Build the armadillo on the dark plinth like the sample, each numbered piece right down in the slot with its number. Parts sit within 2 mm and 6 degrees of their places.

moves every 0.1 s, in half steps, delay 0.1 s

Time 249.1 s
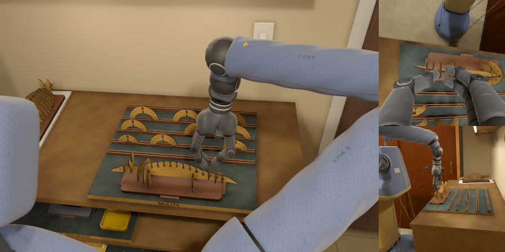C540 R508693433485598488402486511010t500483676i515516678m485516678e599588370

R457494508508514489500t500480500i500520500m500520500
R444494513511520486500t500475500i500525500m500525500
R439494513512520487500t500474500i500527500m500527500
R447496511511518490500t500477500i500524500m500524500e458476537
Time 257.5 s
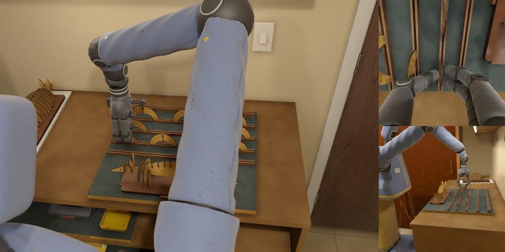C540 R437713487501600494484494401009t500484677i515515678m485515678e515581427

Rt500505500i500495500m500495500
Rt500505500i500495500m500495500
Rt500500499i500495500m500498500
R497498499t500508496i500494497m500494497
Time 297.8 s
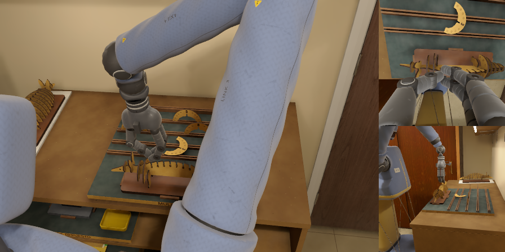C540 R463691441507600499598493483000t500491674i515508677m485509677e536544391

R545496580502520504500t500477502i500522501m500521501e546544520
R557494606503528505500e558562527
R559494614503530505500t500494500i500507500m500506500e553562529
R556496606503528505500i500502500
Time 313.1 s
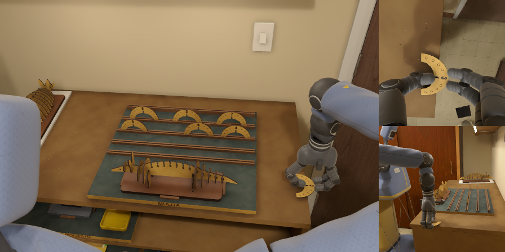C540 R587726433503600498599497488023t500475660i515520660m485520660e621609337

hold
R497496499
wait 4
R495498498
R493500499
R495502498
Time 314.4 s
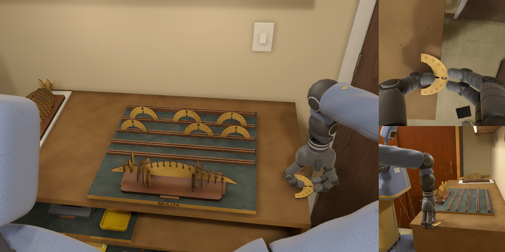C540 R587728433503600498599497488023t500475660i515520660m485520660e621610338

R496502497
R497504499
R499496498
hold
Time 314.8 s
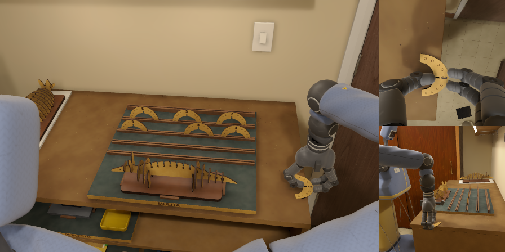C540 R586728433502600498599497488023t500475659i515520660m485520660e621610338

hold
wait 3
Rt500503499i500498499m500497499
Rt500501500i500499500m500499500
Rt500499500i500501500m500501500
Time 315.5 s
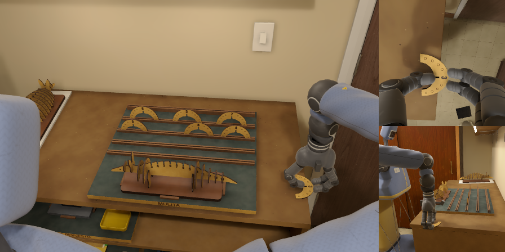C540 R587728433503600498599497488023t500475659i515520660m485520660e621610337

Rt500497500i500503500m500503500
Rt500496500i500504500m500504500
Rt500495500i500506500m500506500
Rt500492500i500508500m500508500
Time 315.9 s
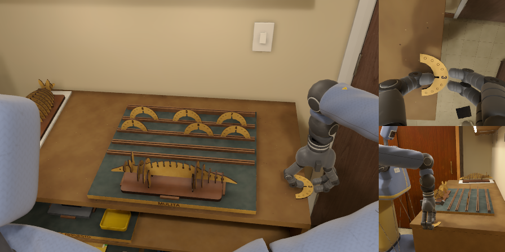C540 R587728433503600498599497488029t500472659i515523660m485523661e621610337

Rt500492500
hold
hold
Rt500499500
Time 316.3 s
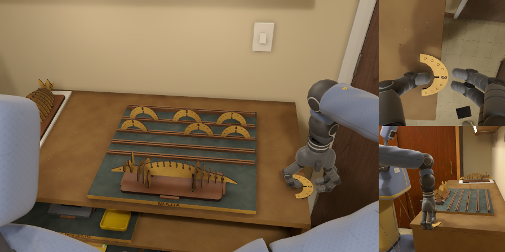C540 R587728433503600498599497488044t500464659i515530660m485530661e621610337

hold
Rt500502500
Rt500503500
hold
Rt500502500
R497496499t500502500
R497492499
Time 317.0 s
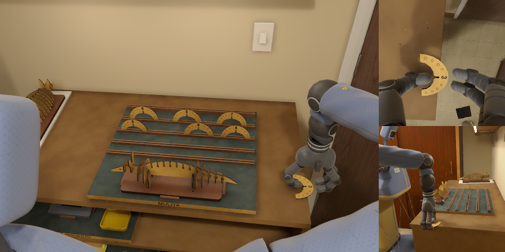C540 R587728433503600498599497488041t500467659i515530660m485531661e621610337

R497486499
R496474497
R498462496
R499456498
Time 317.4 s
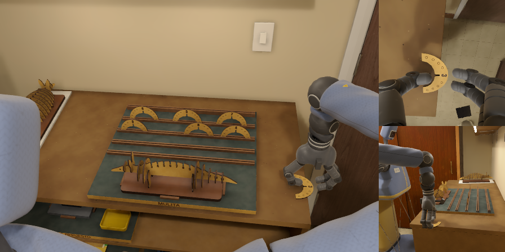C540 R586724433502600498599497488040t500468659i515530660m485531661e621609337

R497456499
R497458499
R497460499e497486495
R497470499
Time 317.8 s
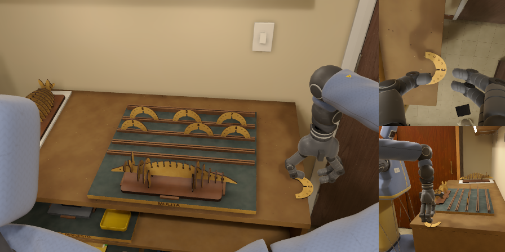C540 R586716433502600498599497488040t500468659i515530660m485531661e621607335

R498482496
hold
hold
R497498499
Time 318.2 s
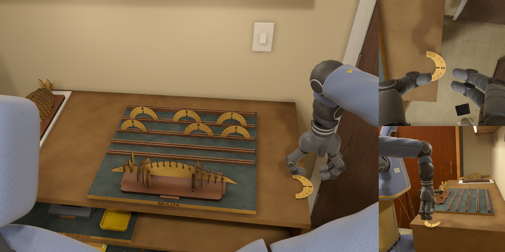C540 R587713433503600498599497488040t500468659i515530660m485531661e620605334

hold
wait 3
Ri500501500
Rt500492508i500509508m500508507
Rt500475517i500528517m500528517
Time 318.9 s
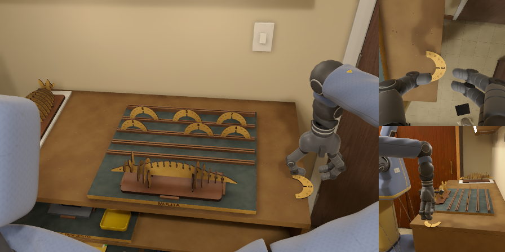C540 R587713433503600498599497488040t500468659i515530660m485531661e620605335

Rt500453518i500541518m500542518
Rt500453509i500543509m500544509
Rt500471501m500528502
Rt500485498i500515499m500516499
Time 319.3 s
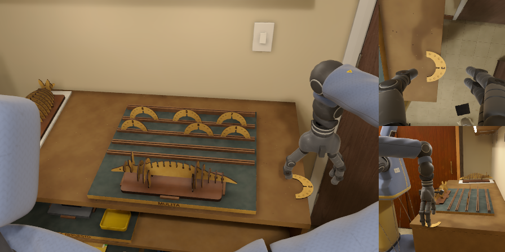C540 R587713433503600498599497488127t500423679i515573680m485573680e620605335

Rt500494498i500509498m500508498
Ri500506499m500504499
Rt500504499i500496499m500496499
R504496498t500512500i500488500m500488500
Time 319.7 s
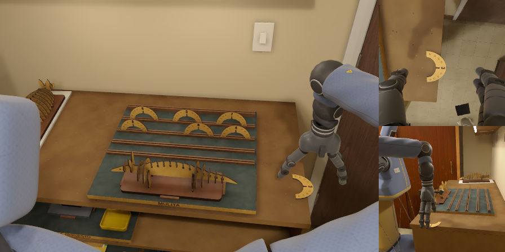C540 R587713433503600498599497488152t500409677i515590678m485589678e620605335

R510496497502502499500t500512500i500488500
R516496496t500510500i500489500m500489500
R521498494500504500500t500507500i500489500m500489500
R524498495500504500500t500506500i500489500m500489500
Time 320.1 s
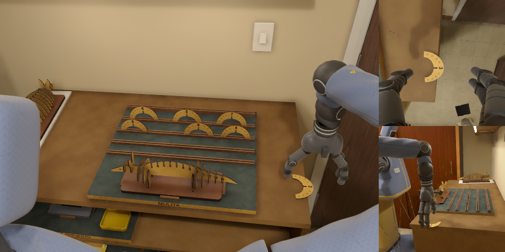C540 R589713433503600499599497487131t500422677i515576678m485576678e621606333

R521498496500504500500t500506500i500489500m500489500
R512498496499502503500t500507500i500489500m500489500
R503500496501500506500t500507500i500488500m500489500
R501502497503500514500t500508500i500488500m500489500
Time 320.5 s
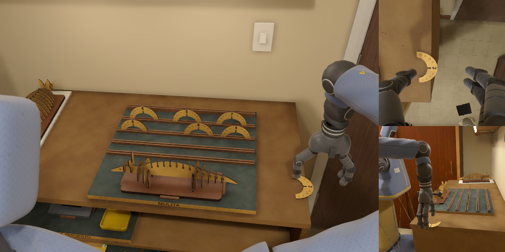C540 R593713432501600498599498484109t500430677i515562678m485562678e622608331

R501504497504500521500t500508500i500488500m500489500
R504508498504498527500t500509500i500488500m500488500e513532469
R502512499504498531500t500509500i500488500m500488500e513536469
R502512499506498535500t500509500i500488500m500488500e512538467
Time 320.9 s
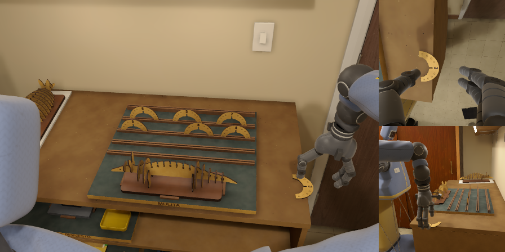C540 R594715432487599500598513485085t500440677i515547678m485549678e624613326

R504514498507498537500t500509500i500488500m500488500e511540472
R504514498505498538500t500511500i500488500m500487500e511548481
R503516496505498538500t500512500i500487500m500487500e509550487
R501516497505498538500t500512500i500489500m500488500e507544492
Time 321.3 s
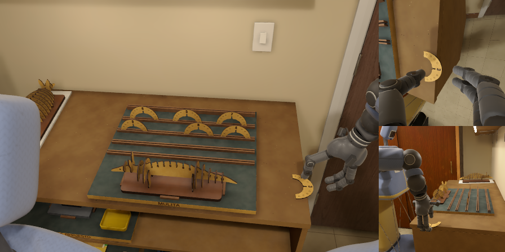C540 R594718432461592503591539488059t500452677i515533678m485534679e626622320

R501514497507498537500t500513500i500494500m500494500e504532498
R502516499507498537500t500513500i500496500m500495500e501520506
R502516499504498536500t500513500e501516515
R501514497505498533500t500504499i500495499m500495499e500526518
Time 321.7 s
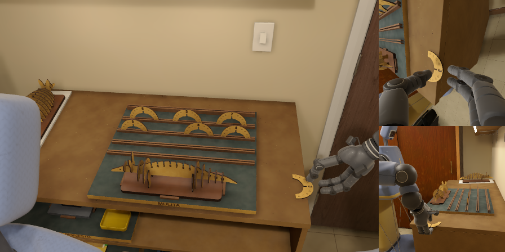C540 R594722432437577506577563491033t500468677i515523678m485523679e627629318

R501510497505498529500t500511496i500490497m500490497e502524517
R501508497504500521500t500503500i500501500m500501500e501518515
R499504498503500514500e499508516
R496500497502500508500m500505501
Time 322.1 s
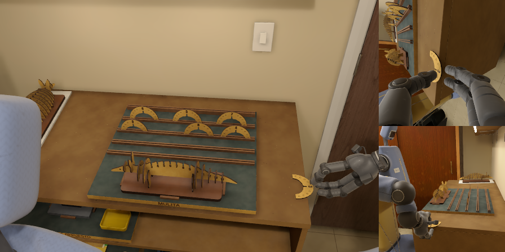C540 R595725432422562507562578494015t500479675i515516677m485516677e628633321

R497500499500500504500
R497498499
hold
hold
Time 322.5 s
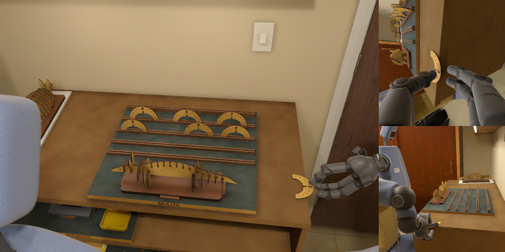C540 R594726432419559508558581495022t500477677i515522678m485521678e627634322

hold
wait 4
R493498499
R489500501500502500500
R487500502
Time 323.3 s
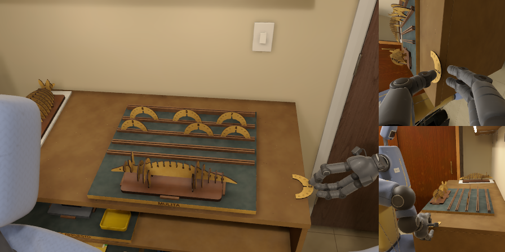C540 R594726432419559508558581494022t500477677i515522678m485521678e628634322

R487500500498502501500
R487498500
R487498500
R485498501
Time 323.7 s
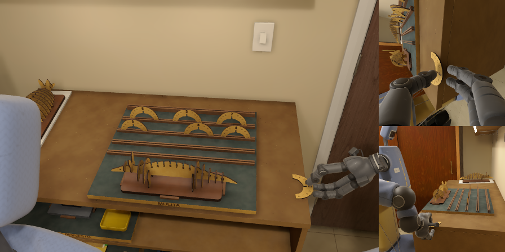C540 R591726433419558508558581493022t500477677i515522678m485521678e628635321

R484498499
R486496498
R488496499
R491494500
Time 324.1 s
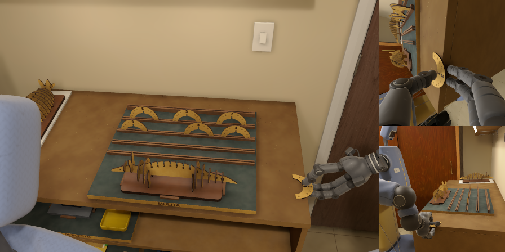C540 R589727433419558508558581493022t500477677i515522678m485521678e628635320

R495490498
R496488497
R496486497
R496486497
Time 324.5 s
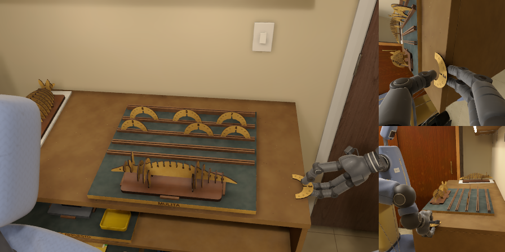C540 R588725433419558508558581493022t500477677i515522678m485521678e628635320

R497484499
R496484500
R495486498
R495486498
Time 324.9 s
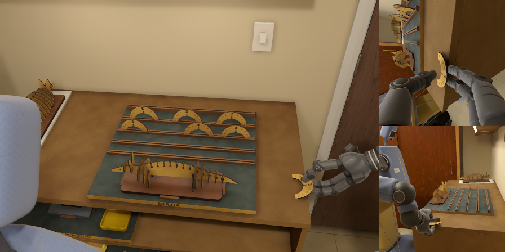C540 R588723433419558508558581493022t500477677i515522678m485521678e628635319

R495484498
R493484499
R493486499
R493488499
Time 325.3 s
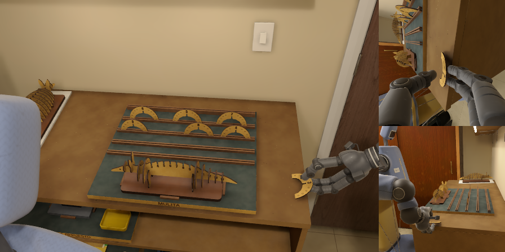C540 R587720433419558508558581493022t500477677i515522678m485521678e628635318

R493490499
R495492498
hold
hold
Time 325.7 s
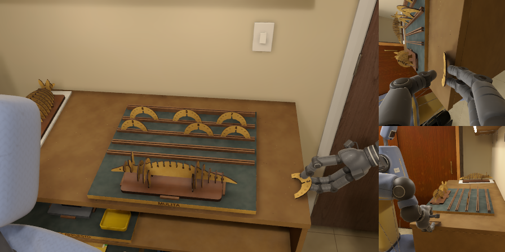C540 R586719433419558508558581493022t500477677i515522678m485521678e628635318

Rt500503500i500498500m500498500
Rt500506500i500495500m500495500
Rt500506500
Rt500506500i500495500m500495500
Rt500506500i500495500m500495500
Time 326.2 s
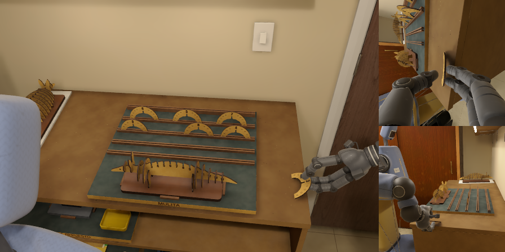C540 R586719433419558508558581493014t500482677i515518678m485518678e628634318

Rt500506500i500495500m500495500
Rt500506500i500495500m500495500
Rt500505500i500495500m500495500
Rt500503499i500498499m500498499
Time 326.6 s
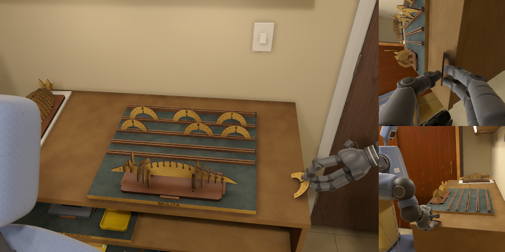C540 R586719433419558508558581493002t500488677i515513678m485513678e628634318

Rt500514493i500490495m500490495
Rt500524486i500482491m500482491
Rt500529482i500477488m500477488
hold
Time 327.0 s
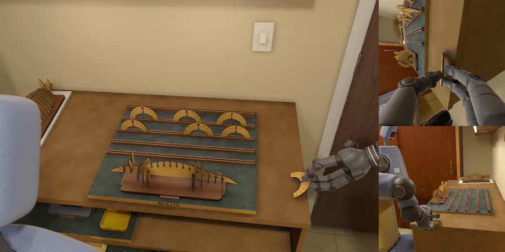C540 R586719433419558508558581493000t500491676i515512678m485511678e628634318

Rt500527484i500477489m500477489
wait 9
R499494498
R499488498
R503478496
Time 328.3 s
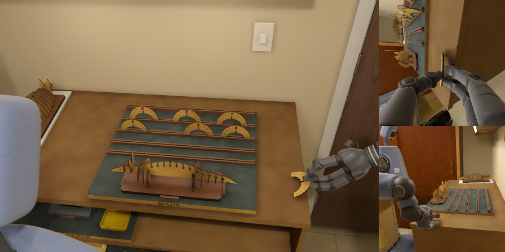C540 R586718433419558508558581493000t500491676i515511678m485511678e628634318

R507468496
R509462496
R510462497
R507470496
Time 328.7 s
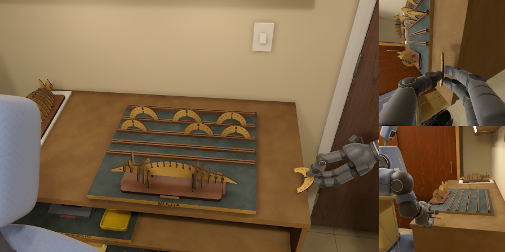C540 R588712433419558508558581493000t500491676i515511678m485511678e628634317

R504478498
R502486499
hold
hold
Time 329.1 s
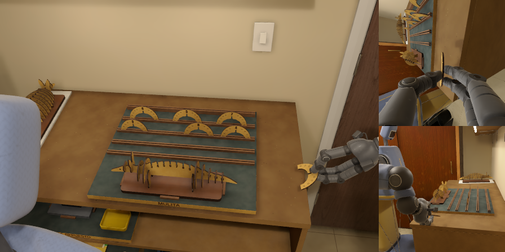C540 R590709433419558508558581493000t500491676i515511678m485511678e628632317

hold
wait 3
R490490498498500492500
R479482499497500481500
R459464503496500460500e498472496
